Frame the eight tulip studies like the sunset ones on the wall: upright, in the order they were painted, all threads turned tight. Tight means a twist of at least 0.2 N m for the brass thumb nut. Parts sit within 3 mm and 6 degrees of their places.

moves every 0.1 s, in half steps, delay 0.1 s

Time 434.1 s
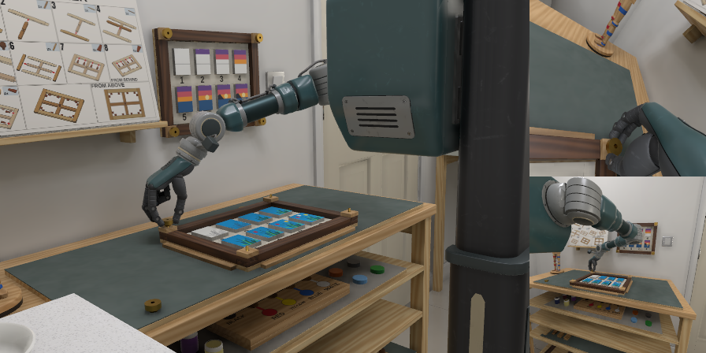C511 R445574509500600500405500470018t514530624i524563625m506564625r490541558l479540553e542503544

R500500497500574500500t504517495i498492498m500492497r500501499
R500498497500586500500t504518495i498491498m500491497r500502499l500501499
R499500496500594500500
R499500496500598500500t503517495i498490497e451526464
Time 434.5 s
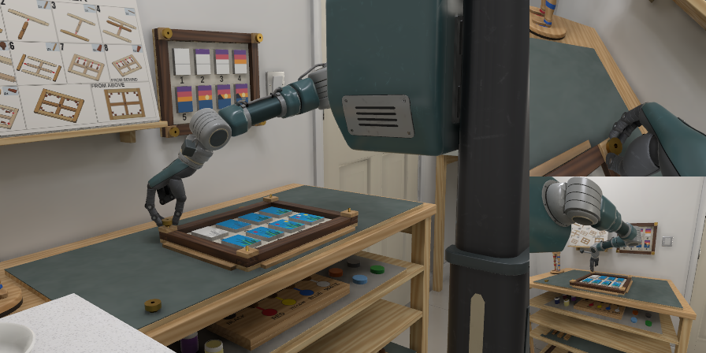C511 R446574509500600499403500523018t515531624i524564626m506564625r490542556l478541551e541506543

R499500496500598500500
R500500497502598499500
R500500497500600497500e435524438
R500500497499600498500
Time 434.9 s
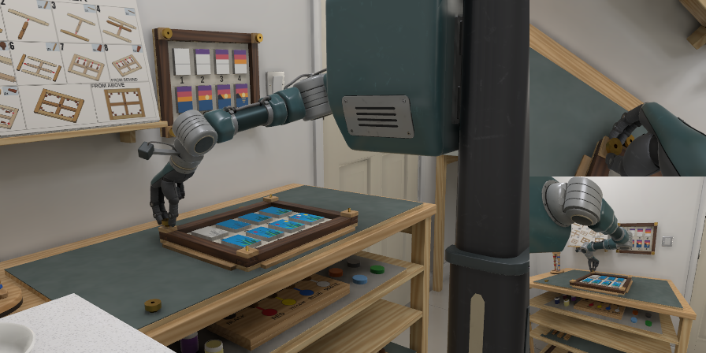C511 R445574509499600499440500580018t514531625i524563626m506564625r490543556l478542551e530512534

R500498497499600498500
R500500497500600497500e442516424
R500500497500592497500e445500428
R502498496502580499500t504518494e451482439
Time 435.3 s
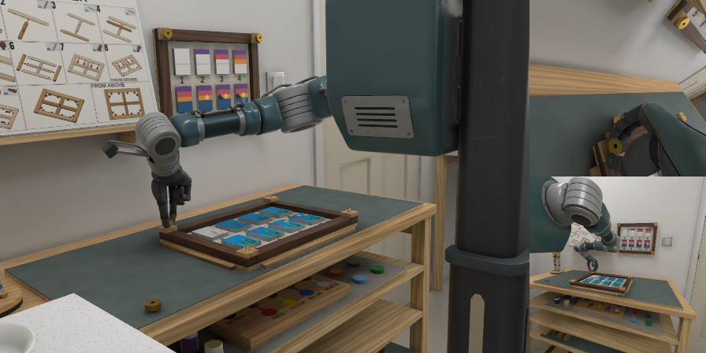C511 R445574509499600499508501600018t514531625i524563625m506564625r490543556l478542551e518516520

R502498496500556500500
R503498498500528500500
hold
hold
